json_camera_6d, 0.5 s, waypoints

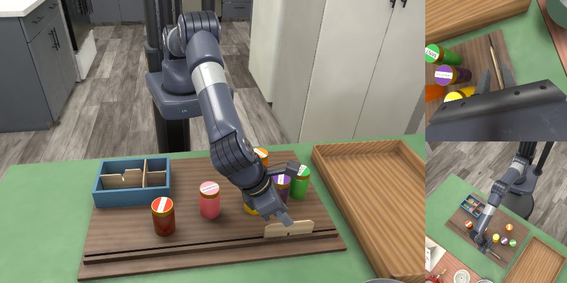R 163 166 729, 57 63 53, 11 57 -81, 28. Base. Camera 662, 0 -81 -58
{"arm": {"position": [0.163, 0.166, 0.729], "rotation": [0.816, -0.519, -0.255, 0.111, 0.574, -0.812], "gripper": 0.028}, "base": [0.000, 0.000, 0.000]}

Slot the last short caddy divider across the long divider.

{"arm": {"position": [0.161, 0.202, 0.756], "rotation": [0.812, -0.525, -0.255, 0.120, 0.578, -0.807], "gripper": 0.028}, "base": [0.000, 0.000, 0.000]}
